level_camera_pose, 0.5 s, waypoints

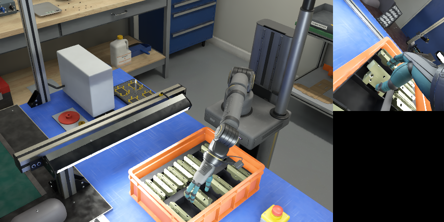R 137 946 825, -5 100 -4, -75 -6 -66, 62, tips 13 2 105, 17 77 106, 3 77 105. Base. Camera 1051, 2 59 80, 100 -3 0
R534737456495600496425494434062t500500500i500500500m500500500 B500500500

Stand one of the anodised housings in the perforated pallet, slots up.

R534742455495600496425494434062
